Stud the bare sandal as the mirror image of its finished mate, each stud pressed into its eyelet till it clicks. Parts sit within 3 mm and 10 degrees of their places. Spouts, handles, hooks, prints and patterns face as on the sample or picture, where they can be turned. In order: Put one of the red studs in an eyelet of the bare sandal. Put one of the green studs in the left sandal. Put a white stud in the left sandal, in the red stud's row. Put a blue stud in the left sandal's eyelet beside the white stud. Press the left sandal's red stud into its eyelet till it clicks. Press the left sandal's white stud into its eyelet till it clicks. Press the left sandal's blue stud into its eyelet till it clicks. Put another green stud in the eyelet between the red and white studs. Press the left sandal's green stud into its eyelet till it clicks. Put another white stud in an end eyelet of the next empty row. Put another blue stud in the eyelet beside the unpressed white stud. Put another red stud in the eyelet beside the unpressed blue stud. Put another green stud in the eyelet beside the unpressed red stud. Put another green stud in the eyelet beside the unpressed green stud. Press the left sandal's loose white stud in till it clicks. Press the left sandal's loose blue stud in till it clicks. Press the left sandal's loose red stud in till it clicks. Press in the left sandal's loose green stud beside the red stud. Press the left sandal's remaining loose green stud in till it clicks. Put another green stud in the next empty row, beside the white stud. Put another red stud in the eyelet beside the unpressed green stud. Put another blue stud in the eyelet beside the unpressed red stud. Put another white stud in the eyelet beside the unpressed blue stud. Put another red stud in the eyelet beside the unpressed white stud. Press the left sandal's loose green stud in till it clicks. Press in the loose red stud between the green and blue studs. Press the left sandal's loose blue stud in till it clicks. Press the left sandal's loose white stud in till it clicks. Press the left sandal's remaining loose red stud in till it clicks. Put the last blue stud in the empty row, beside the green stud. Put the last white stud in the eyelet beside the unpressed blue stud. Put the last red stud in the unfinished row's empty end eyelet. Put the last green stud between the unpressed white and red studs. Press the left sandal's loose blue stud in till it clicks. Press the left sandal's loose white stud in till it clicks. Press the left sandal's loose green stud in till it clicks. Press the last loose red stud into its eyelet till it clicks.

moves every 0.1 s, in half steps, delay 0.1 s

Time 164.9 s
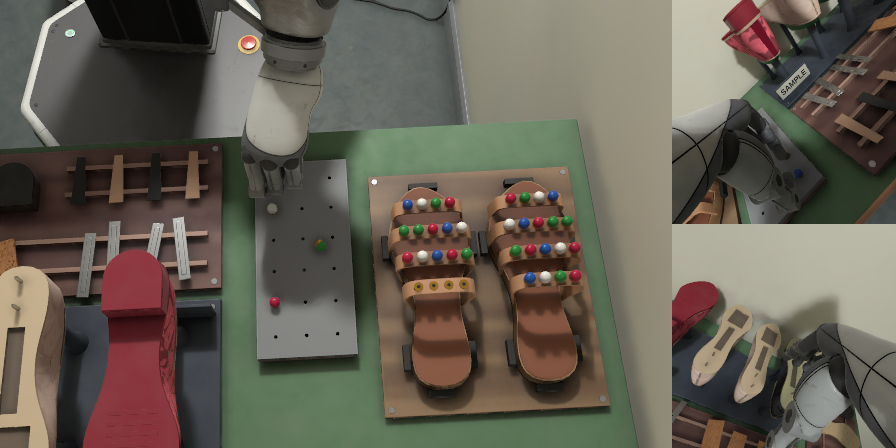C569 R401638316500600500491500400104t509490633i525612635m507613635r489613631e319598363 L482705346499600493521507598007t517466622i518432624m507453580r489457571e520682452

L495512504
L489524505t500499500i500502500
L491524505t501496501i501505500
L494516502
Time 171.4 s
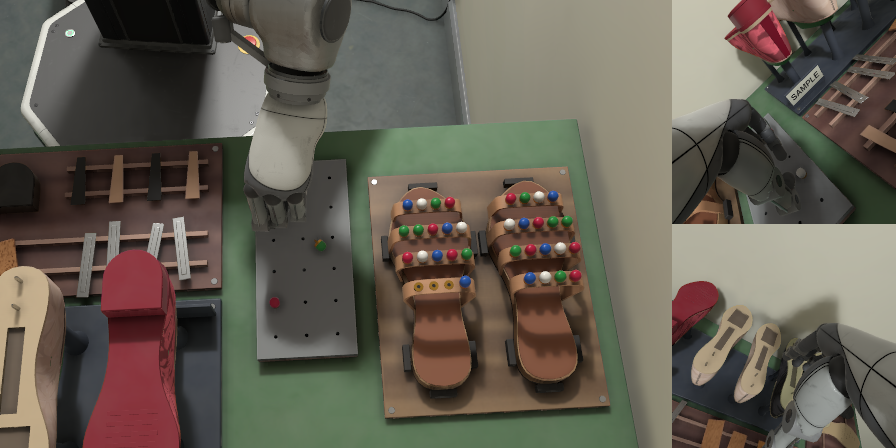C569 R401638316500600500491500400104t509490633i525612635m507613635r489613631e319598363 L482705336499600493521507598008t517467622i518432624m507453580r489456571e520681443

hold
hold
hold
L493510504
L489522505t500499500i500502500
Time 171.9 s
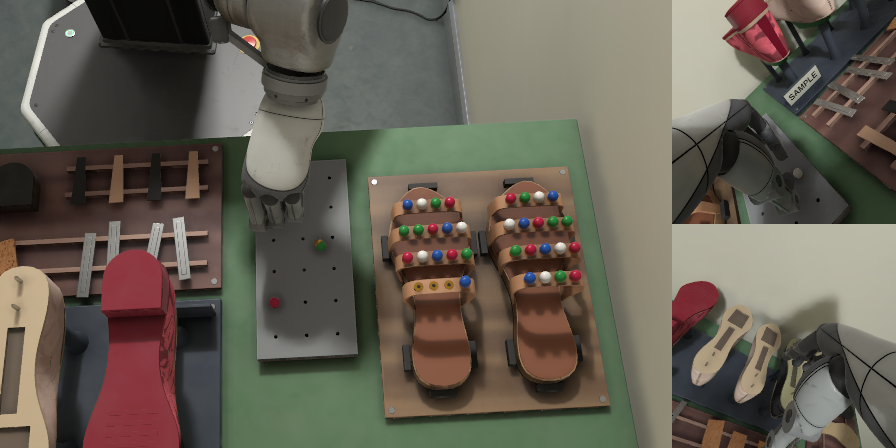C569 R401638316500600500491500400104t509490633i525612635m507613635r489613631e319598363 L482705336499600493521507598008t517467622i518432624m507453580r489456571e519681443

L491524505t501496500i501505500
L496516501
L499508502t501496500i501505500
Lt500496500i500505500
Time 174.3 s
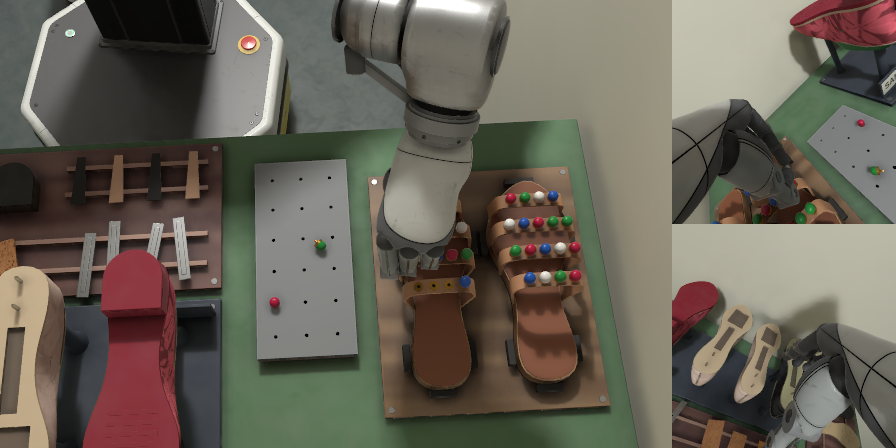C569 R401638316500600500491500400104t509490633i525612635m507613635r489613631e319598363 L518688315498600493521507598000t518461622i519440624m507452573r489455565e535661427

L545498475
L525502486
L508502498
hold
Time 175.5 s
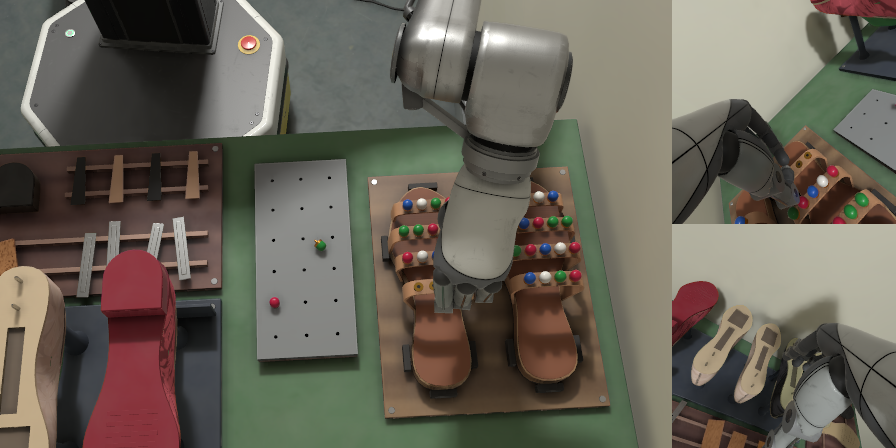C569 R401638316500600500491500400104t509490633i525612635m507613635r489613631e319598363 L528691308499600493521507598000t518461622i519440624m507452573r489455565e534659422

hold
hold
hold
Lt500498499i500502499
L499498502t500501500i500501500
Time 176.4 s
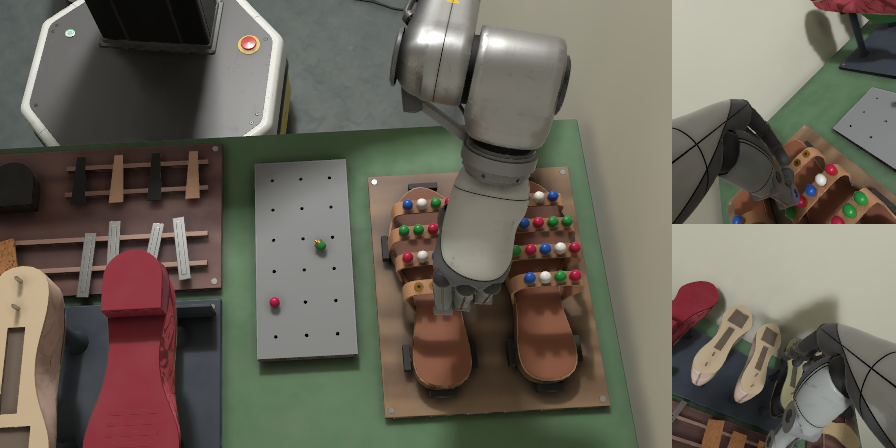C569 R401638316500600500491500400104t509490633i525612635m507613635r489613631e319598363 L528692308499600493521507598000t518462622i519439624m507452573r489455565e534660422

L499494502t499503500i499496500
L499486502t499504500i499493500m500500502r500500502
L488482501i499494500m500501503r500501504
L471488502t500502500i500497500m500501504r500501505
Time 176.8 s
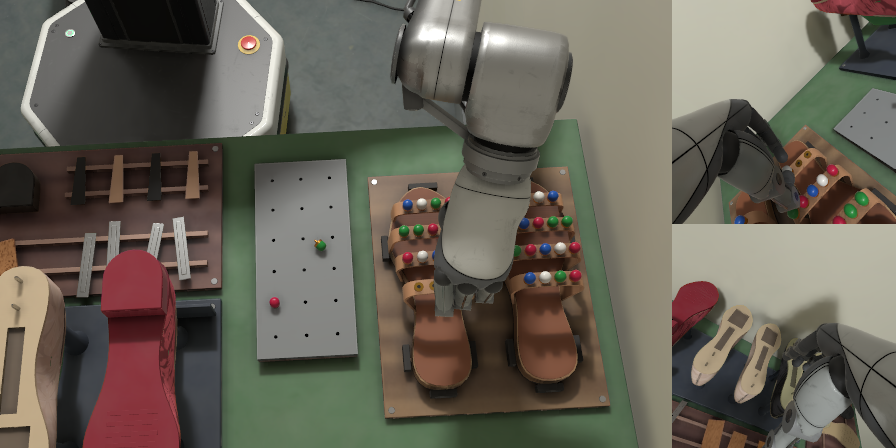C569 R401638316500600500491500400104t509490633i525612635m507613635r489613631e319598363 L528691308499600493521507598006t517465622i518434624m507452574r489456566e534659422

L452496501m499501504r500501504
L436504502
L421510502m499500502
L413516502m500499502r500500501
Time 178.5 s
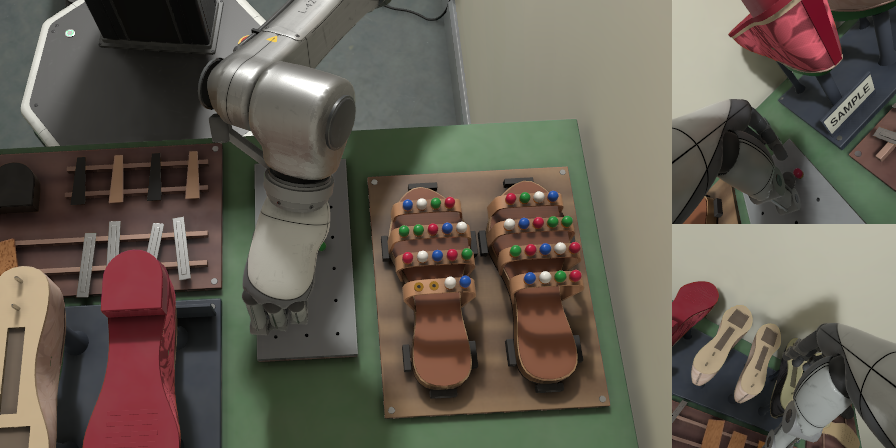C569 R401638316500600500491500400104t509490633i525612635m507613635r489613631e319598363 L484705308499600493521507598008t517466622i518432624m507453580r489457571e516677418

L490522503t501495500i501506499
L497516503
Lt501495500i500505500
Lt501495500i500505500
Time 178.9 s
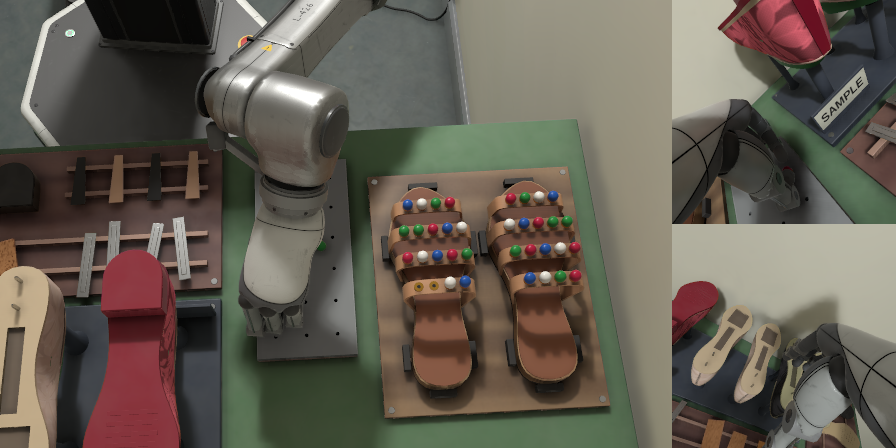C569 R401638316500600500491500400104t509490633i525612635m507613635r489613631e319598363 L482710308499600493521507598002t518462622i519437624m507453580r489457571e514679419

L498498501t501495500
Lt500499500i500501500
Lt500496498i500503498m500500499r500500499
Lt501495497i501505497m500500496r500500497
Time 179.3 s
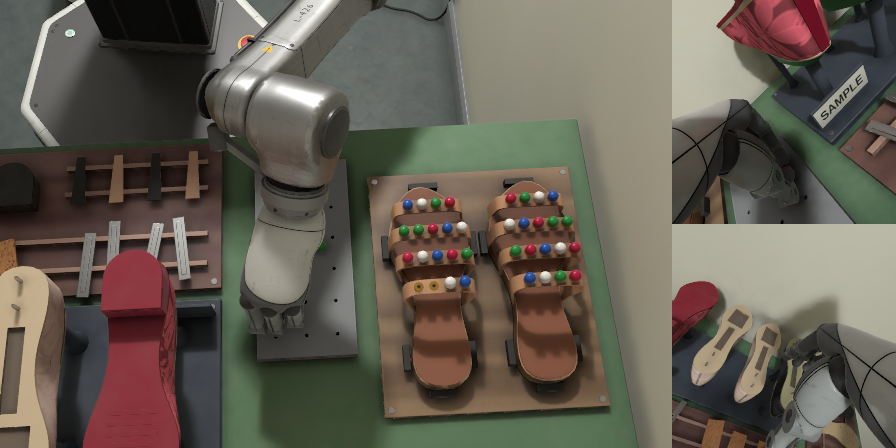C569 R401638317500600500491500400104t509490633i525612635m507613635r489613631e319598363 L482710308499600493521507598000t518460623i519439624m507453580r489457571e514679419

L499496502i501504498
L499488502t500496499i500503499m500500496r500500497
L501478502t500497499i500502499m500500497r500500497
L513470502m500500497
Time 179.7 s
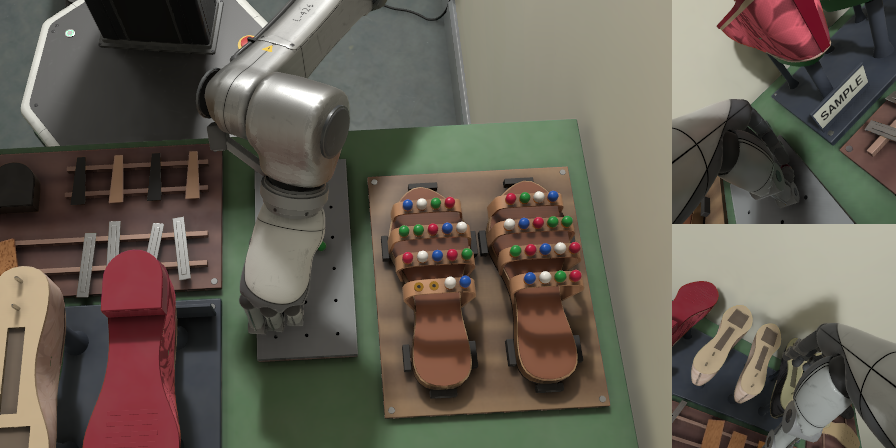C569 R401638316500600500491500400104t509490633i525612635m507613635r489613631e319598363 L482710308499600493521507598000t518460622i519439624m507453576r489457568e514679419

L530464502t500497499r500499498
L550458500
L567452501
L580448502
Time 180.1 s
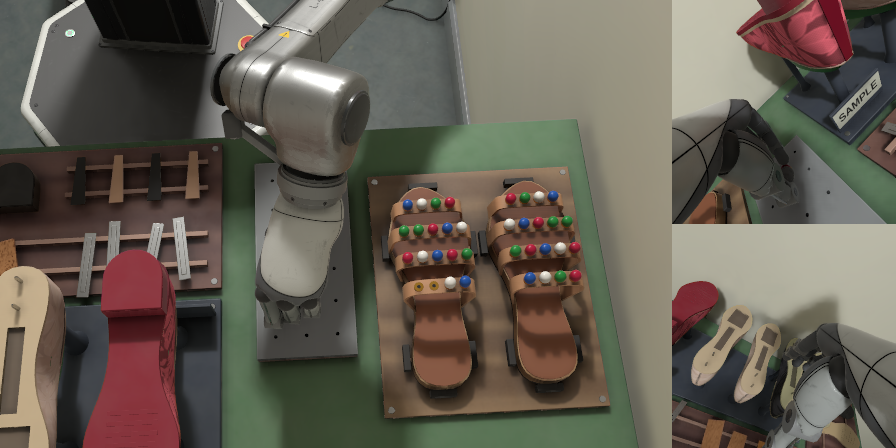C569 R401638316500600500491500400104t509490633i525612635m507613635r489613631e319598363 L489703308499600493521507598000t518460622i519439624m507453573r489456566e519675418

L588446502
L592448501e538458502
L590454501
L575466501
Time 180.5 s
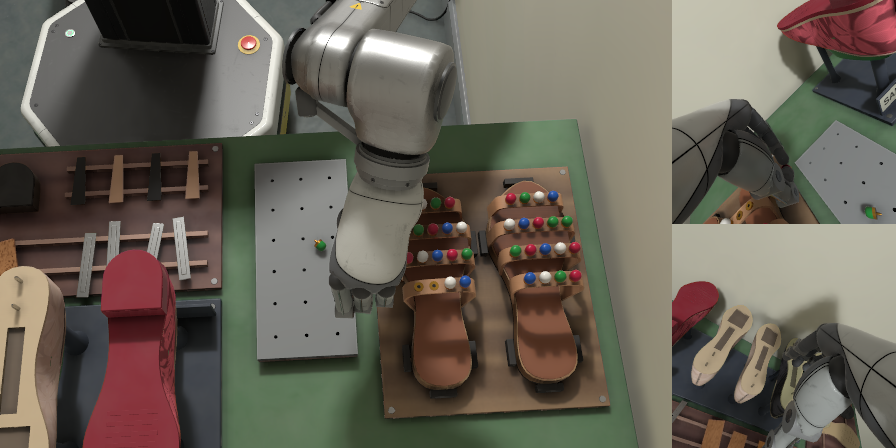C569 R401638317500600500491500400104t509490633i525612635m507613635r489613631e319598363 L507692308499600493521507598000t518460622i519439624m507453573r489456565e528665420

L556478500
L532490501
L513496502
hold
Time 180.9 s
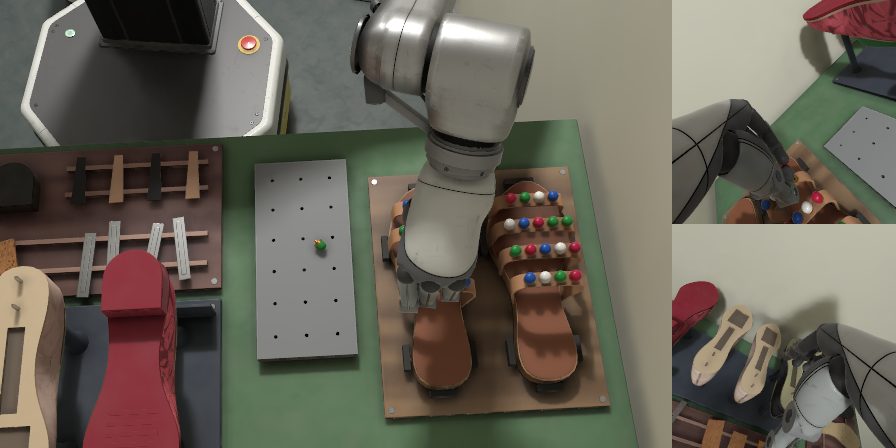C569 R401638316500600500491500400104t509490633i525612635m507613635r489613631e319598363 L520687308499600493521507598000t518460622i519439624m507453573r489456565e533660421

L499498502
hold
hold
L499508502
L499516502
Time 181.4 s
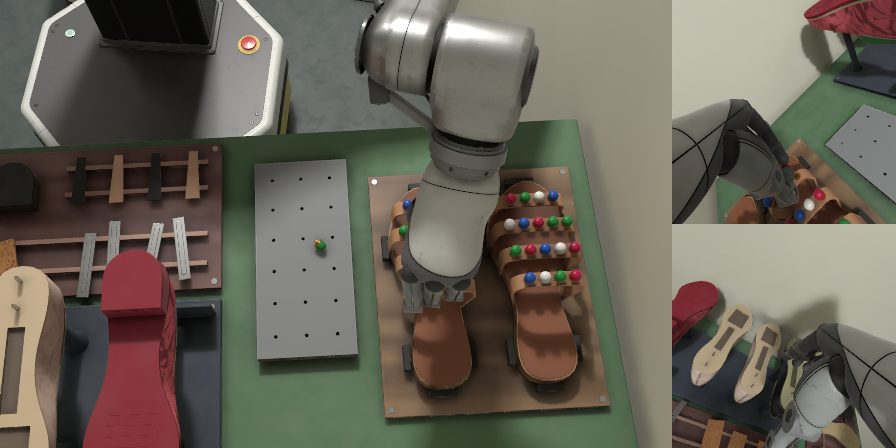C569 R401638316500600500491500400104t509490633i525612635m507613635r489613631e319598363 L521688308499600493521507598000t518460622i519439624m507453573r489456565e533660421

L499516502
L499510502
L497506503
L497504503
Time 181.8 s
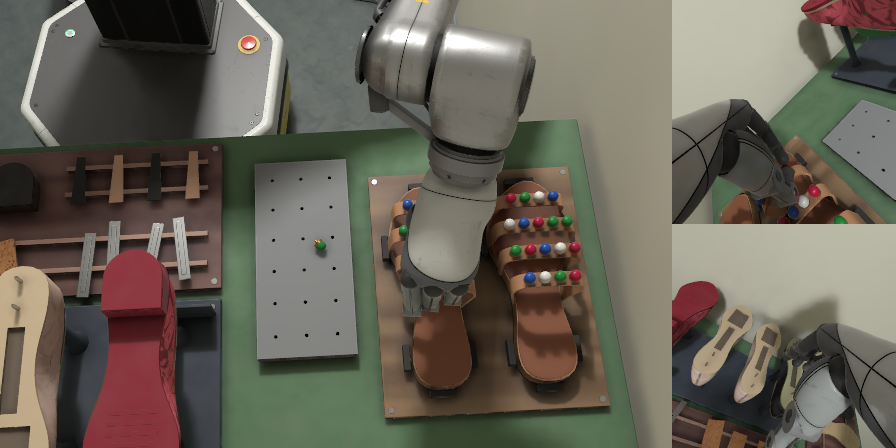C569 R401638316500600500491500400104t509490633i525612635m507613635r489613631e319598363 L521691308499600493521507598000t518460622i519439624m507453573r489456565e532661421

hold
hold
hold
L499498502t500498499i500501499
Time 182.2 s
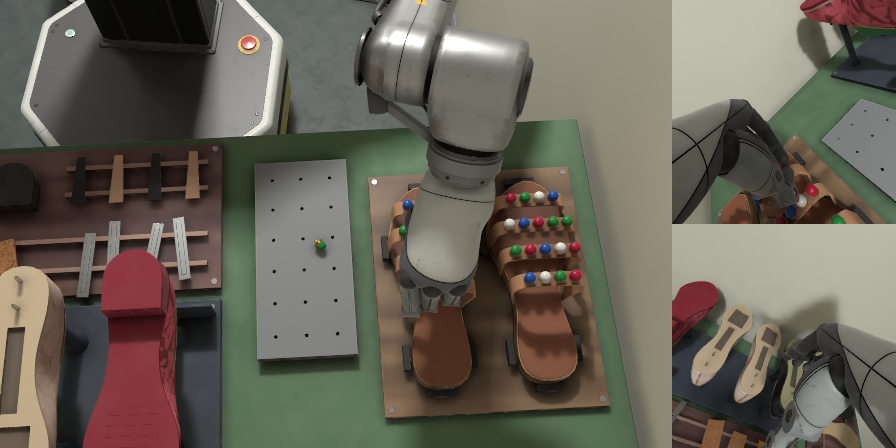C569 R401638316500600500491500400104t509490633i525612635m507613635r489613631e319598363 L521692308499600493521507598000t518460622i519439624m507453573r489456565e532661421

Lt500500499i500501500
Lt500501500i500499500
hold
L499494502
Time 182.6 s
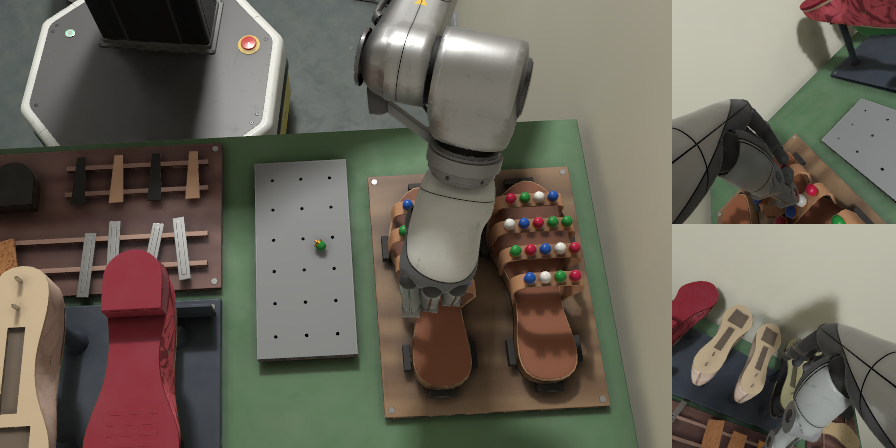C569 R401638316500600500491500400104t509490633i525612635m507613635r489613631e319598363 L521692308499600493521507598000t518460622i519439624m507453573r489456565e532662422

L499486502t500501500i500499500
L493482506500506500500t499505500i499495500m500500502r500500502
L481484512500520500500i499494500r500501504
L467496522500528500500m500499504r500501504
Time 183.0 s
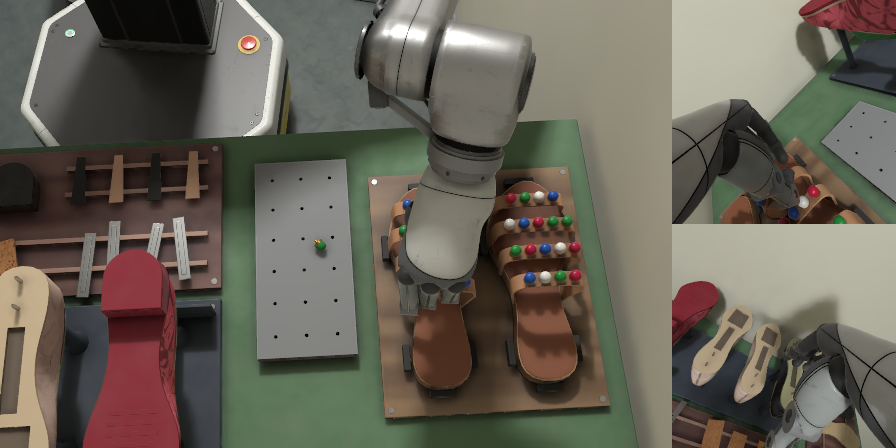C569 R401638316500600500491500400104t509490633i525612635m507613635r489613631e319598363 L520690308499600493524507597003t517463622i519436624m507453574r489456566e533660421

L455510532500530500500i500498500m500500502r500501504
L444520537502530499500t500501500m500500502r500500502
L439528541502532499500m500500502
L437536541502532499500m500500502
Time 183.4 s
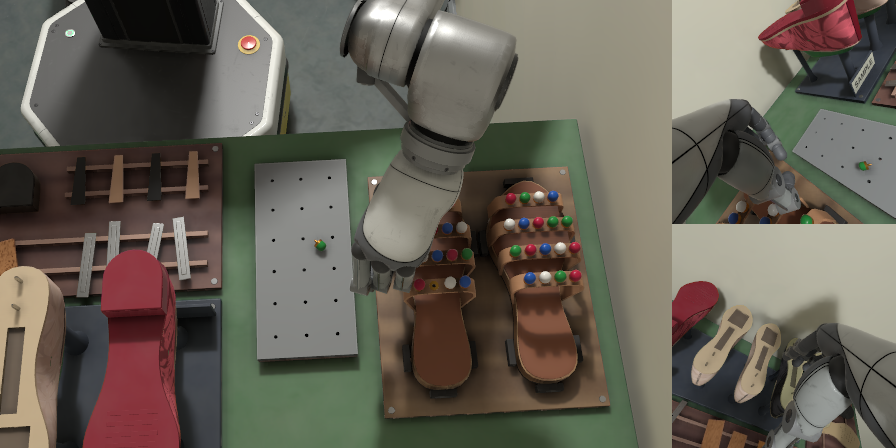C569 R401638317500600500491500400104t509490633i525612635m507613635r489613631e319598363 L510693315498600494545506589007t517466622i518432624m507453577r490457571e535660424

L437538541502530501500m500500502
L446536536502530501500m500500502
L460532528502530499500
L473520516500524500500
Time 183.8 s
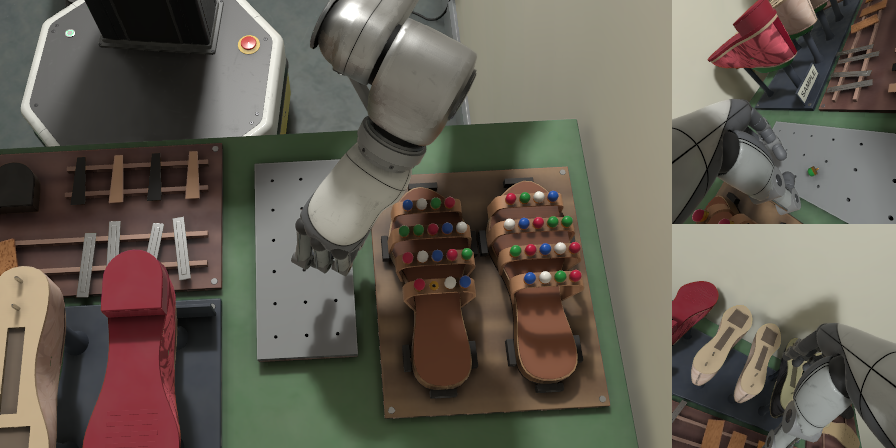C569 R401638316500600500491500400104t509490633i525612635m507613635r489613631e319598363 L498702323497600496565505576007t517466622i518432624m507453580r490457571e534662428

L486510508r500500501
hold
hold
hold
L498514507
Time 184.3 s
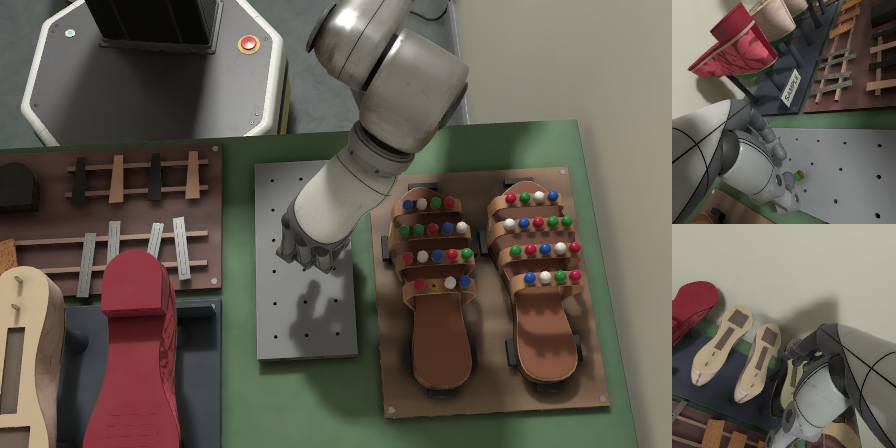C569 R401638316500600500491500400104t509490633i525612635m507613635r489613631e319598363 L495704324497600496570505571007t517466622i518432624m507453580r489457572e534662428

L496528509
L496528507
L497518505
L499508502
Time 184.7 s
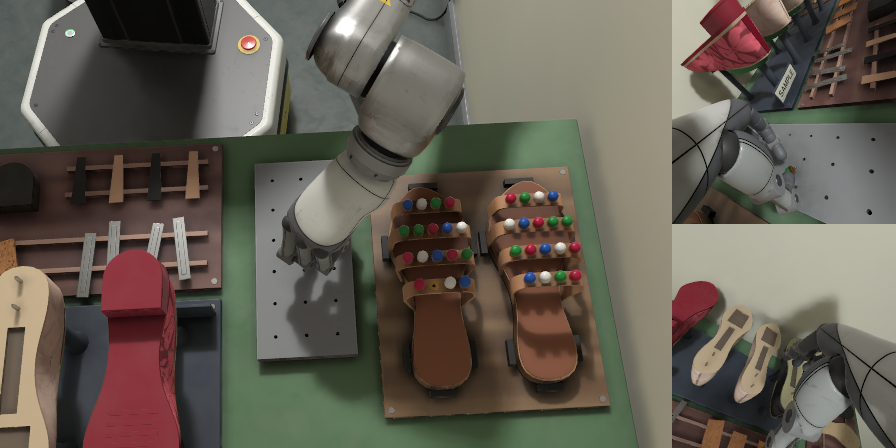C569 R401638316500600500491500400104t509490633i525612635m507613635r489613631e319598363 L495709325496600496570505571007t517466622i518432624m507453580r489457572e533664429

hold
L499498502
Lt500498500i500502500
Lt501495500i501505500
L499498502
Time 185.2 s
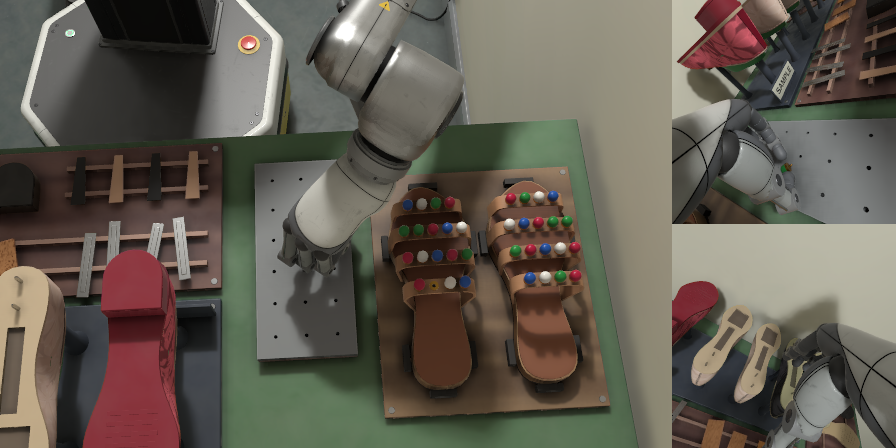C569 R401638316500600500491500400104t509490633i525612635m507613635r489613631e319598363 L495710325497600496570505571006t517465622i518433624m507453580r489457572e533665429

Lt501495500i501505500
Lt501495500i500505500
Lt501495500i500505500
Lt500499500i500501500
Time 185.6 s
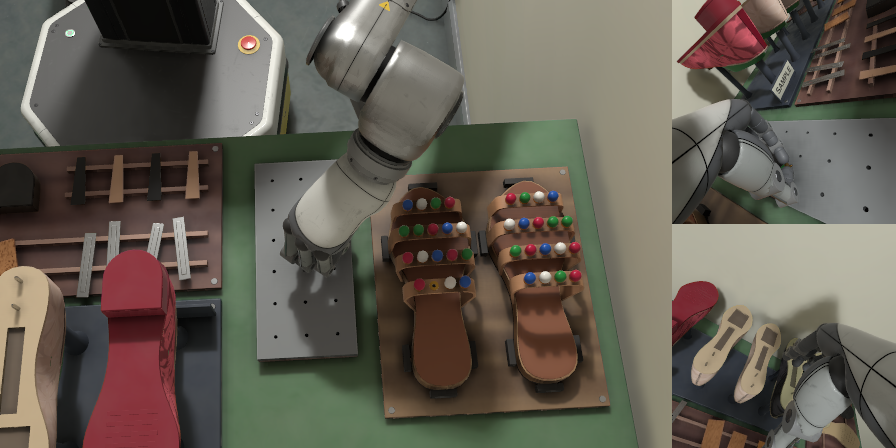C569 R401638316500600500491500400104t509490633i525612635m507613635r489613631e319598363 L495710325497600496570505571000t518460623i519439624m507453580r489457572e533665429

Lt500497499i500503498m500500499r500500498
Lt500497498m500500497r500500497
Lt500495498i500504498r500500497
Lm500500496r500500497
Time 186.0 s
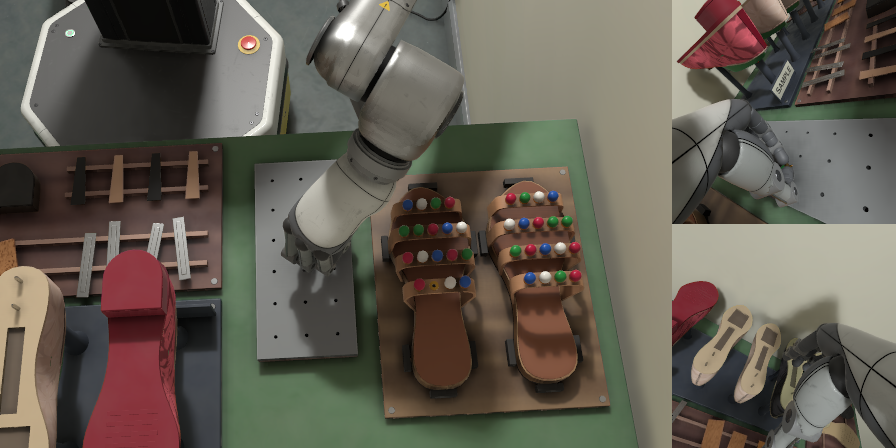C569 R401638316500600500491500400104t509490633i525612635m507613635r489613631e319598363 L495710325497600496570505571000t518460623i519439624m507453578r490457569e533665429

Lm500500497r500499497
Lm500500497
hold
hold
L498496501
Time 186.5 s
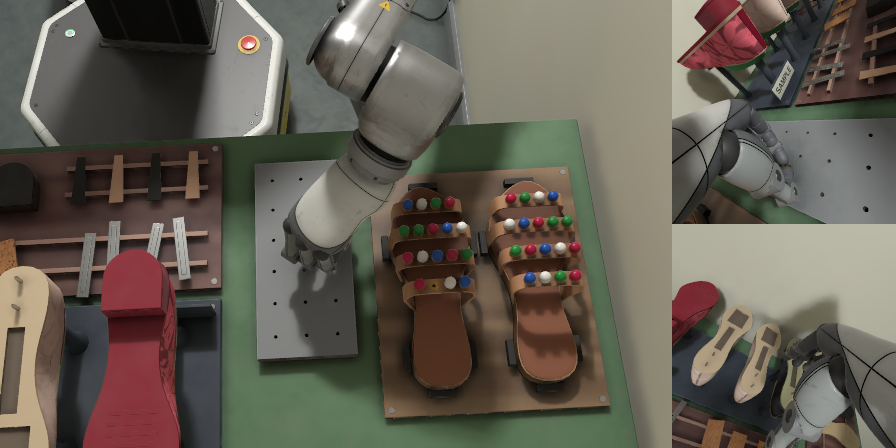C569 R401638316500600500491500400104t509490633i525612635m507613635r489613631e319598363 L495710325497600496570505571000t518460623i519439624m507453574r489456566e533665429

L498492501
L499488502
L499484502
L499478502
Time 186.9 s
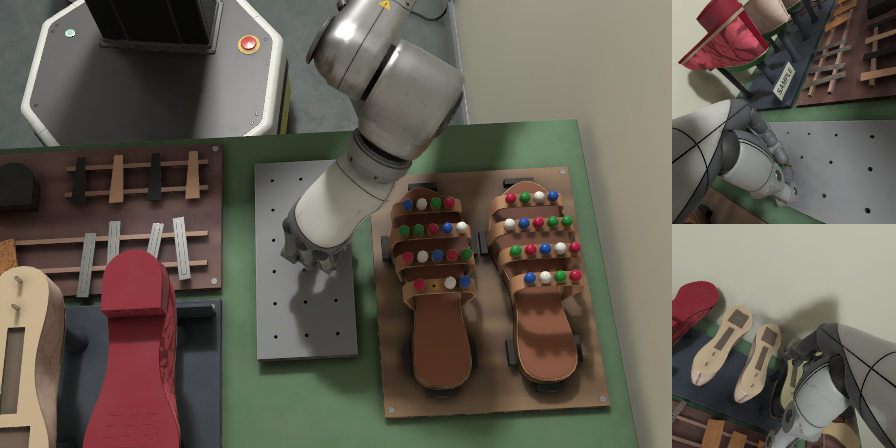C569 R401638316500600500491500400104t509490633i525612635m507613635r489613631e319598363 L495709325497600496570505571000t518460623i519439624m507453574r489456566e533664429

L499476502
L499482502
hold
hold
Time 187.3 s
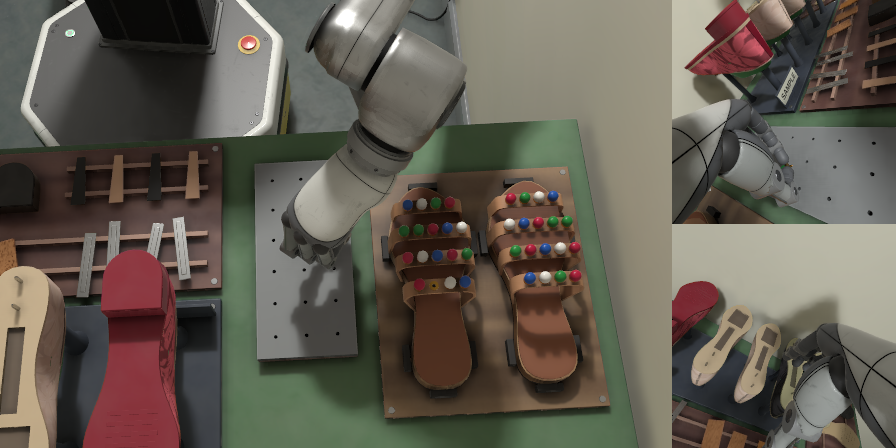C569 R401638316500600500491500400104t509490633i525612635m507613635r489613631e319598363 L495705325497600496570505571000t518460623i519439624m507453574r489456566e534663429

hold
L493498504500492500500
L490498507500480500500e486522510
L486498510500470500500e480532518
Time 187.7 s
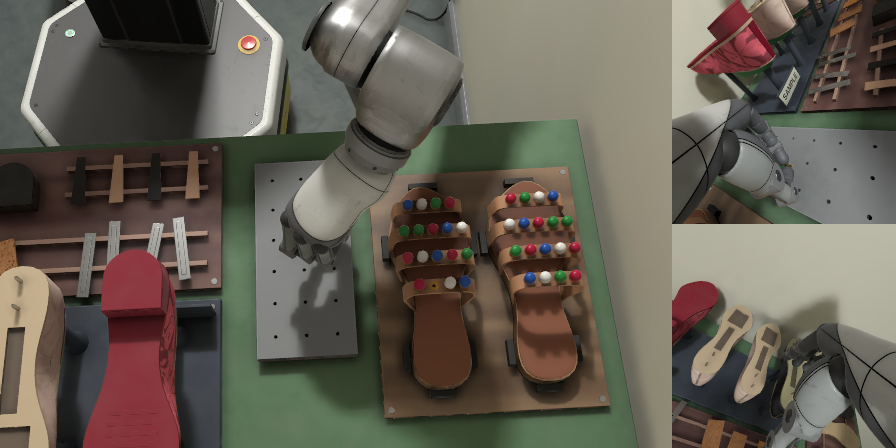C569 R401638316500600500491500400104t509490633i525612635m507613635r489613631e319598363 L494705326497600496567505574000t518460623i519439624m507453574r489456566e534663429

L484498511500464500500e475538520
L481500512500462500500
L481500512499462498500
L482500511499462498500
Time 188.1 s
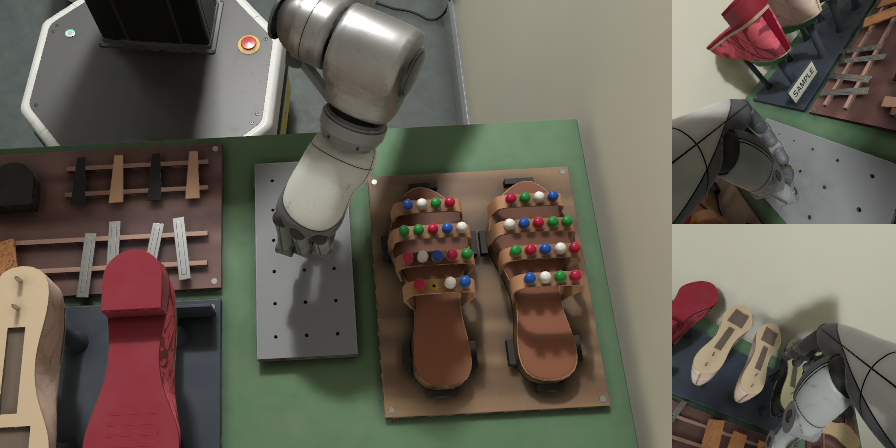C569 R401638317500600500491500400104t509490633i525612635m507613635r489613631e319598363 L491705327497600496545505589000t518460623i519439624m507453574r489456566e529671434

L482500511500462500500t500495499r500500499
L482502511500462500500t500495498
L482502511499462498500t500495498
L481502512499462498500t500495498
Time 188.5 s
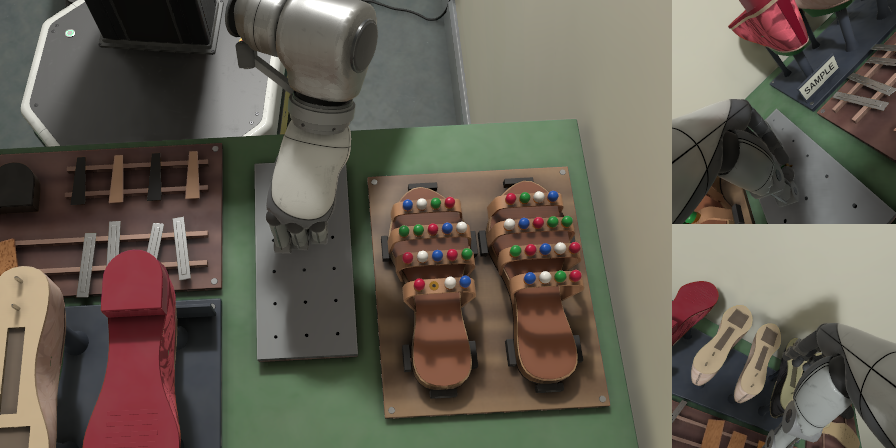C569 R401638316500600500491500400104t509490633i525612635m507613635r489613631e319598363 L488706330499600495518505598000t518460623i519439624m507453574r489456565e520680437

L482502511499462498500t500495498
L486502508499472498500t500495498
L489502505500482500500t500495498
L495508504500490500500t500495498
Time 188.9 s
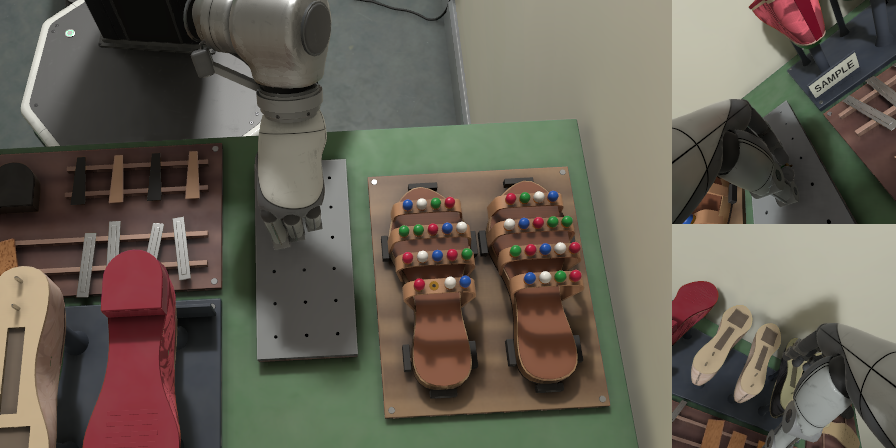C569 R401638316500600500491500400104t509490633i525612635m507613635r489613631e319598363 L485707331500600495494505600000t518460623i519439624m507453574r490456565e510687438

L499514502t500495498
L497514503t499495498
L497508503t500497499i501503499
L499502502t500499500i500501500
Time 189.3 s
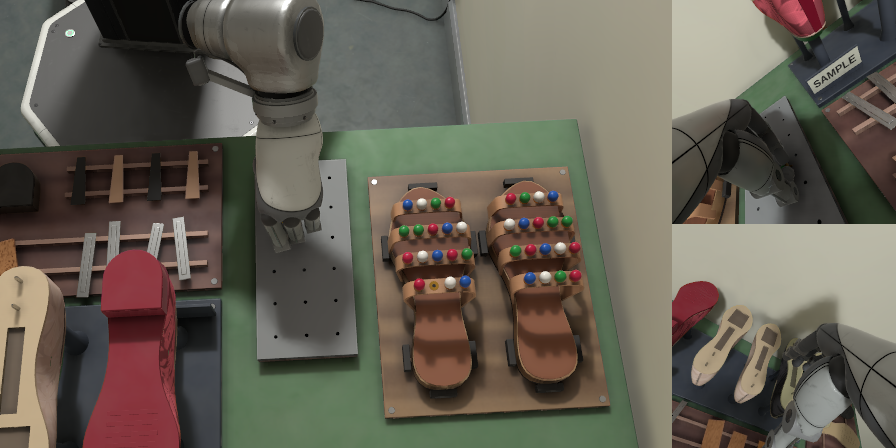C569 R401638316500600500491500400104t509490633i525612635m507613635r489613631e319598363 L485710331500600495491505599000t518460623i519439624m507453574r490456565e508689439

Lt500501500i500499500
hold
Lt500502500i500498500
hold
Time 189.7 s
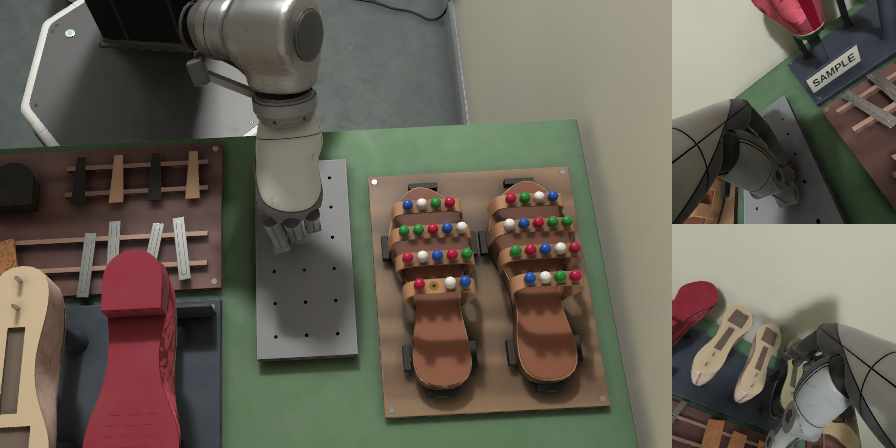C569 R401638316500600500491500400104t509490633i525612635m507613635r489613631e319598363 L485710331500600495491505599000t518460623i519438624m507453574r490456565e508689439

Lt499504500i499496500m500500502r500501503
Lt499505499i499495499m500501504r500501504
Lr500501505
Lm499501503
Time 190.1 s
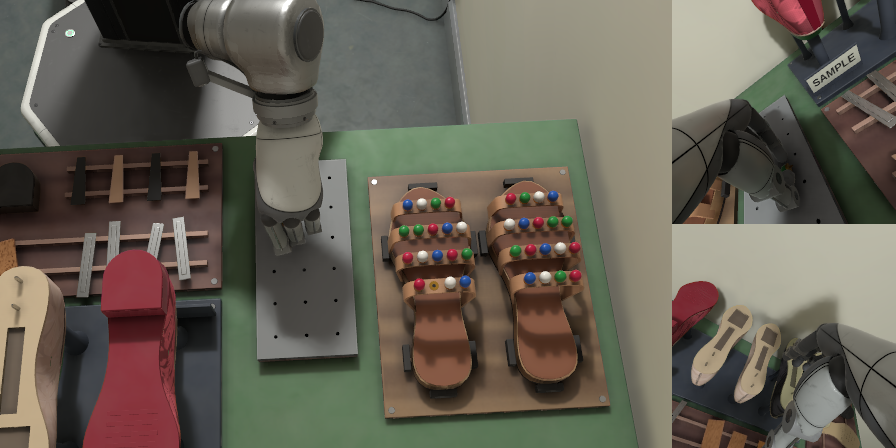C569 R401638316500600500491500400104t509490633i525612635m507613635r489613631e319598363 L485710331500600495491505599005t517465622i518434624m507453577r490457568e508689439

Lm499500502
L499486502m500499502r500500501
L499474502
L498468501
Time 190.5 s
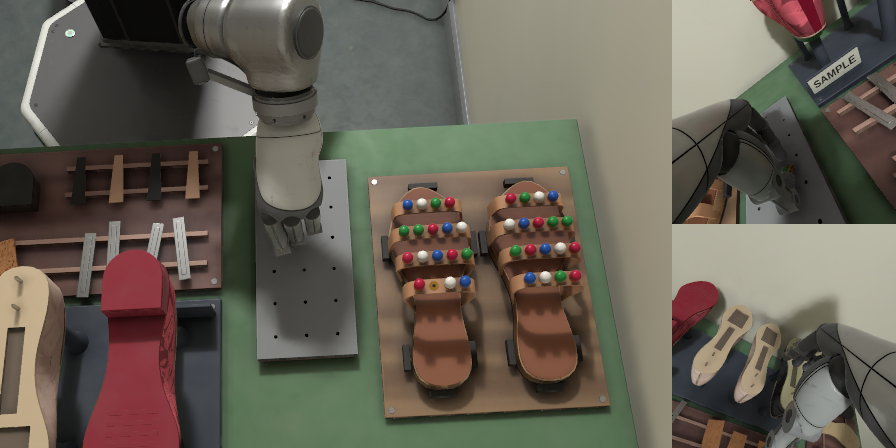C569 R401638316500600500491500400104t509490633i525612635m507613635r489613631e319598363 L485708332500600495491505599007t517466622i518432623m507453579r490457571e508689439

L498468501
L498478501
hold
hold
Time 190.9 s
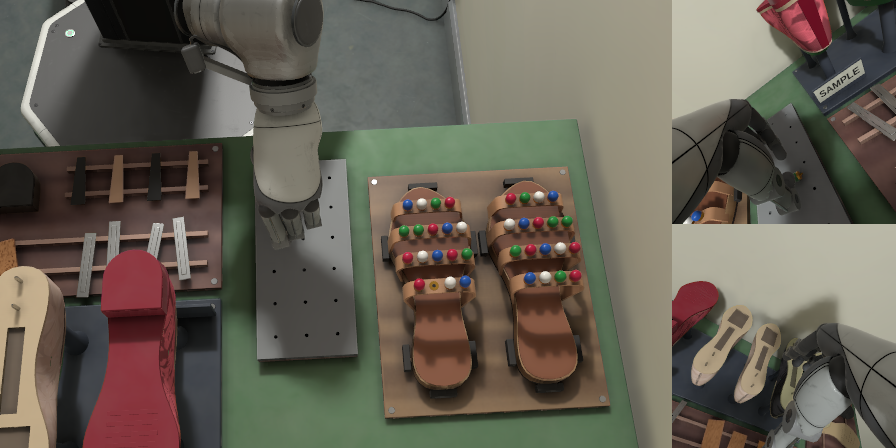C569 R401638316500600500491500400104t509490633i525612635m507613635r489613631e319598363 L485703331500600495491505599008t517466622i518432623m507453580r490457571e509688436

hold
L501496504498500509500
L503494503497500520500
L507494502498500530500
L509494502498500536500
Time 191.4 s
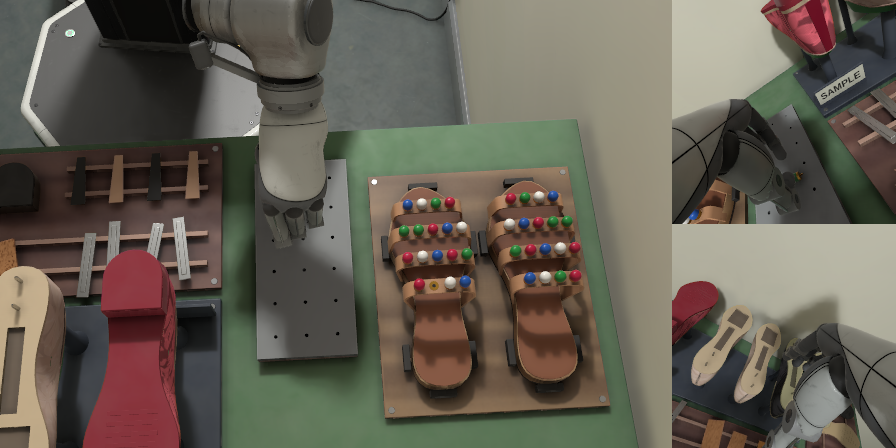C569 R401638316500600500491500400104t509490633i525612635m507613635r489613631e319598363 L485703331494600494491505599008t517466622i518432623m507453580r490457571e509688438

L509496504497500538500
L507498504495500539500
L507500504495500539500
L509502504497500538500
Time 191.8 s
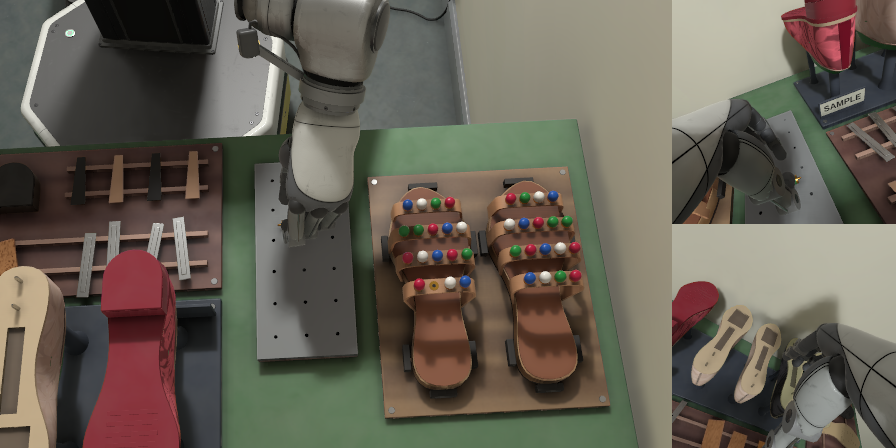C569 R401638316500600500491500400104t509490633i525612635m507613635r489613631e319598363 L486702331466594492489505599008t517466622i518432623m507453580r490457571e510688443

L509502502497500538500
L507506502496500537500
L505504503496500528500
L503502503497500520500
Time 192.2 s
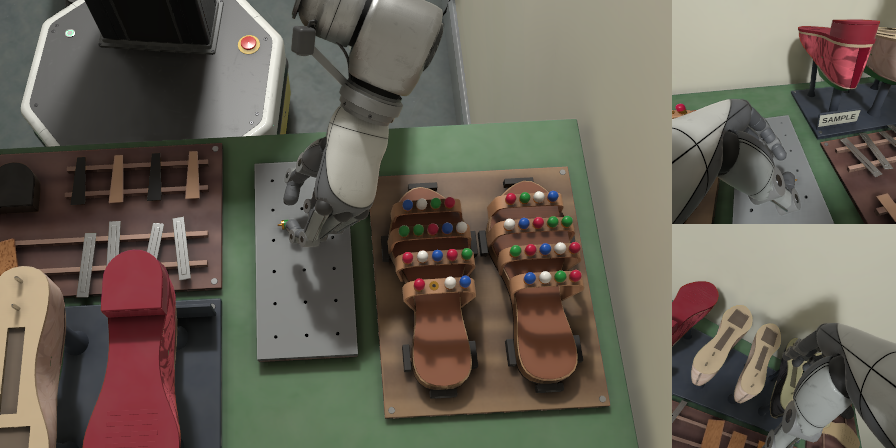C569 R401638316500600500491500400104t509490633i525612635m507613635r489613631e319598363 L487703332441580490489504599008t517466622i518432623m507453580r490457571e511688447

hold
L499498502501498502500
hold
L499498502500500500500
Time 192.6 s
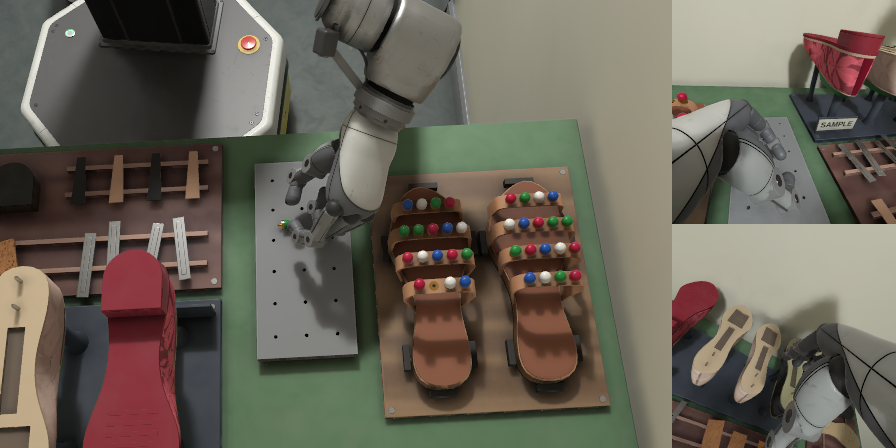C569 R401638316500600500491500400104t509490633i525612635m507613635r489613631e319598363 L487703332434575489488504599008t517466622i518432623m507453580r490457571e510688448

hold
hold
L489520499e482510495
L481538499
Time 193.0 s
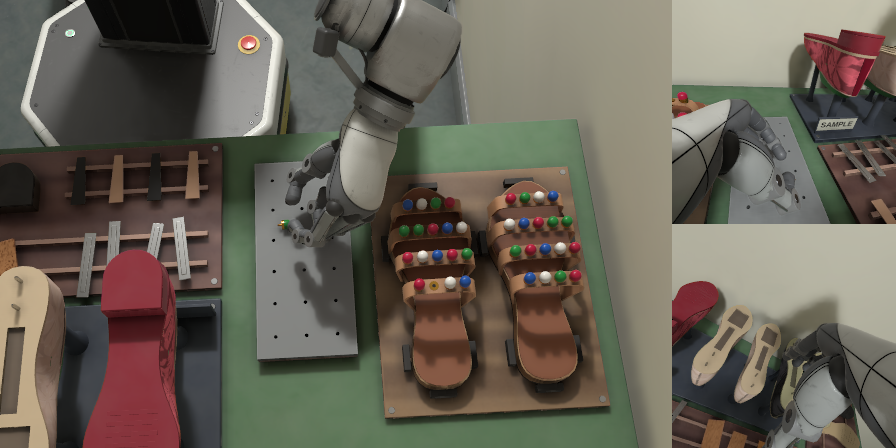C569 R401638316500600500491500400104t509490633i525612635m507613635r489613631e319598363 L487704332434575489488504599008t517466622i518432623m507453580r490457571e510688448

L485534500
L494522502
hold
hold
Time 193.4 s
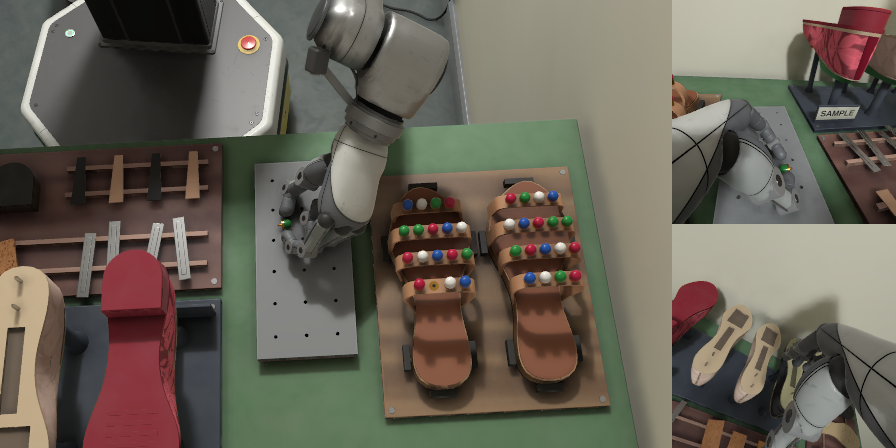C569 R401638316500600500491500400104t509490633i525612635m507613635r489613631e319598363 L485711331434574489488504599008t517466622i518432623m507453580r490457571e506691448

L499498502t500499500i500501500
Lt501496500i501504500
L498500501
Lt501496500i501505500
Lt501496500i500505500
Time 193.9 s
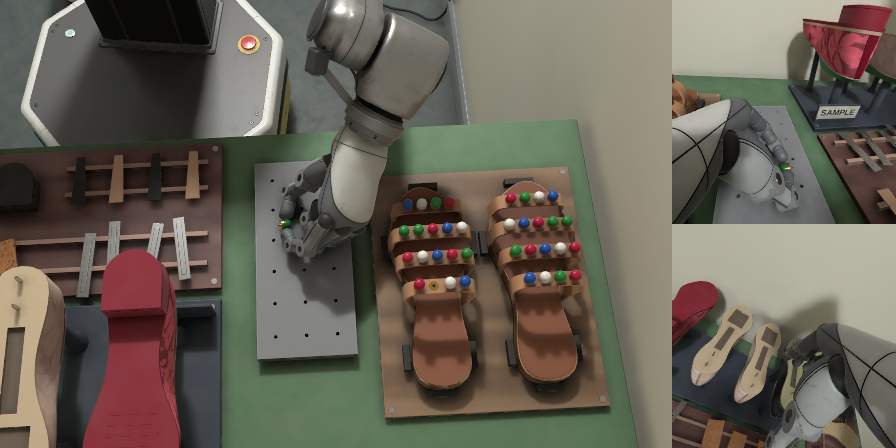C569 R401638317500600500491500400104t509490633i525612635m507613635r489613631e319598363 L485711331434574489488504599003t517463622i519435623m507453580r490457571e506691448

hold
Lt500499500i499500500
Lt500499499i500502498m500500499r500500499
Li501503498m500500497r500499497
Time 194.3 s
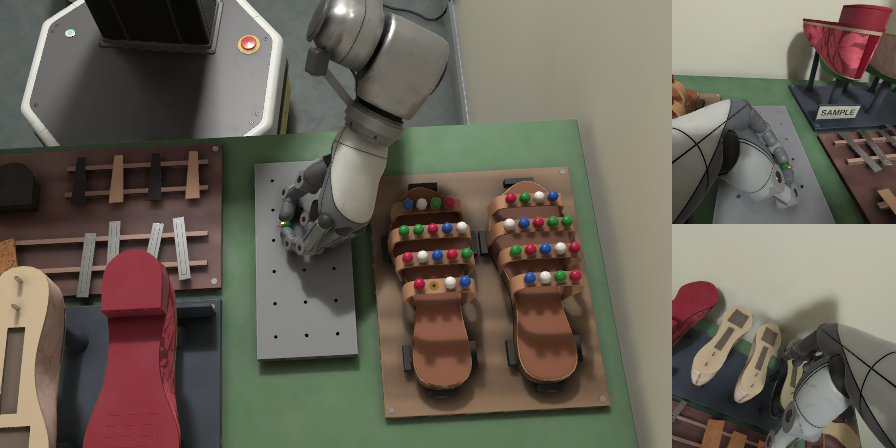C569 R401638316500600500491500400104t509490633i525612635m507613635r489613631e319598363 L485711331434575489488504599000t518461622i519437624m507453580r490457571e506691448

Lt500498500m500500496r500500497
L499498502r500500497
Li500502500m500500497r500499497
hold
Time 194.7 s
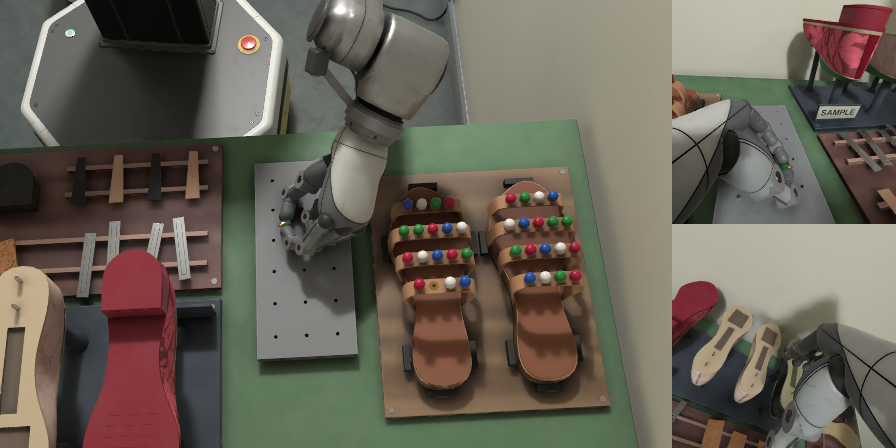C569 R401638316500600500491500400104t509490633i525612635m507613635r489613631e319598363 L485711331434575489488504599000t518461622i519438623m507453576r490457568e506691448

Lt500498499m500500498
hold
hold
L499496502
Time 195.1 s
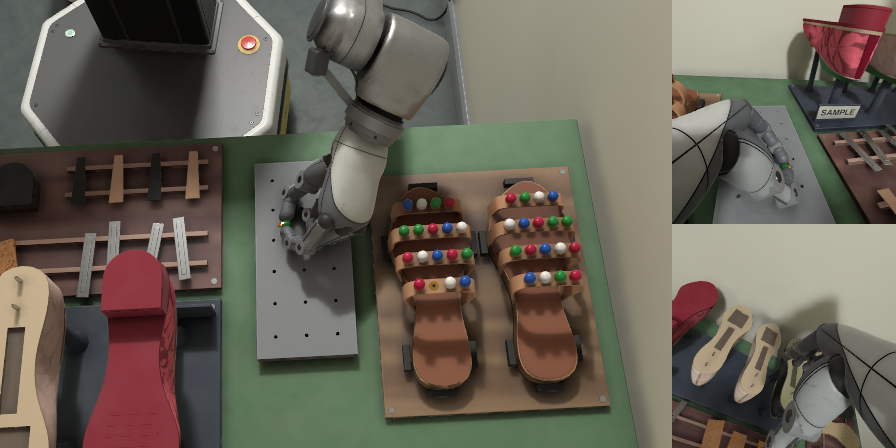C569 R401638316500600500491500400104t509490633i525612635m507613635r489613631e319598363 L485711331434575489488504599000t518461622i519438624m507453574r489455566e506691448

L499492502
L499488502
L498484501
L498478501
